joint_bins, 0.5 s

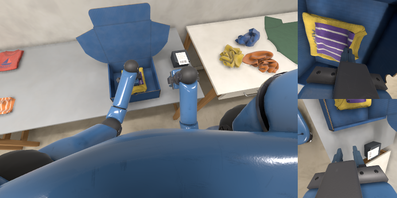R joints 3 -6 139 3 -107 -91, 434 -219 980, 44 4 -90, 90 -1 44, 35. L joints -28 20 89 -4 -101 -63, 529 -5 872, 15 0 -99, -99 0 -15, 3. Torso joints 692. Base. Camera 88 -12 1594, 39 -8 -92, -20 -98 0

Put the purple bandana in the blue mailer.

128 128 128 128 128 128 94 127 123 129 130 129 128 9 128 128 128 128
